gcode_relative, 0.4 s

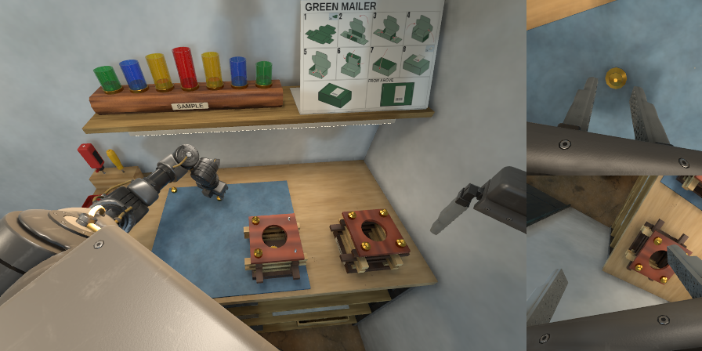R 404 -157 468, 0 0 -100, 19 98 0, 110. L 506 512 54, 25 14 -96, 14 -98 -11, 36. Base. Head 32 46. Camera 119 43 765, 59 37 -72, 53 -85 0

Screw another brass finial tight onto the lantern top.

T2 G91 G1 X9.4 Y3.5 Z-21.0 A-5.8 B10.0 C-0.6 S36.4
